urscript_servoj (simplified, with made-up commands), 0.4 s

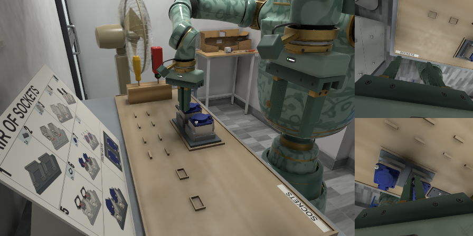R joints 108 13 -109 91 -106 87 -168, 476 -23 937, 0 0 -100, 62 -78 0, 7. L joints 104 72 -82 118 142 -125 91, 408 340 1051, 0 -1 -100, 1 -100 1, 62. Torso joints 307. Base. Camera 699 623 1236, -26 -86 -44, -95 30 -2
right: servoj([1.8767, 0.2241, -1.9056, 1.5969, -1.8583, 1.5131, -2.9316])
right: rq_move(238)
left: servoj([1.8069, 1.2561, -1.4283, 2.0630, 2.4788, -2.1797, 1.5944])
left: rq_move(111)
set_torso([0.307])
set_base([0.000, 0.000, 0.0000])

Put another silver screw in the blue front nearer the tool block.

right: servoj([1.8793, 0.2213, -1.9037, 1.6017, -1.8585, 1.5137, -2.9243])
right: rq_move(255)
